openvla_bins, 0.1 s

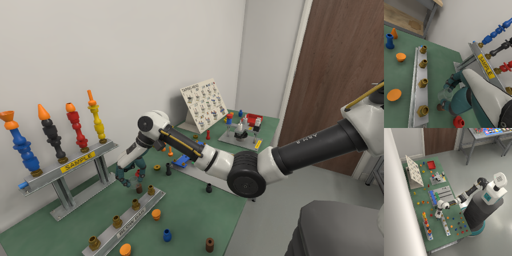R -201 181 595, 2 90 44, -91 19 -36, 24, tips 15 28 124, 24 67 125, 7 67 125, -9 40 59, -20 39 54. Base. Camera 510, -1 -90 -44

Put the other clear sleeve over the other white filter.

139 117 138 127 136 131 24 128 128 128 128 128 128 128 128 128 128 128 128 128 128 128 128 128 128
